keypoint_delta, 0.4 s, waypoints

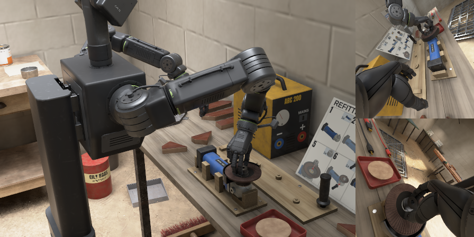R 165 735 1231, -1 100 1, -55 1 -83, 34, tips 13 16 104, 20 63 106, 5 63 105, -9 33 56, -19 34 49. L 24 677 1552, 0 100 0, -84 0 55, 62, tips 13 -2 104, 17 -76 105, 3 -77 105, -10 -77 102, -23 -76 91. Base. Camera 856, -2 41 91, 100 5 0

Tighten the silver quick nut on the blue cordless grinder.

R501500500489501507515499485t500500500i500500500m500500500r500500500l501500499 L500500499496500504504500500t500500500i500500500r500500500l500498499 B500500500
